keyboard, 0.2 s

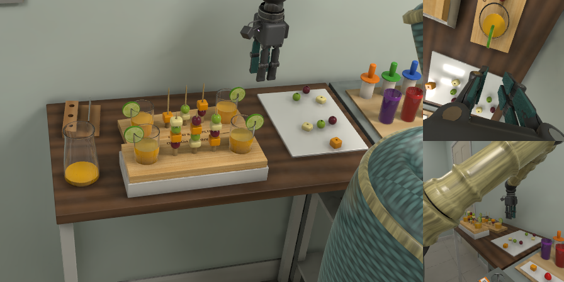R 192 820 1435, -1 100 0, -34 0 94, 32. Base. Camera 955, 4 59 80, 100 -7 0

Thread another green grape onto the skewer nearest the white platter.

> d39 f11 w22
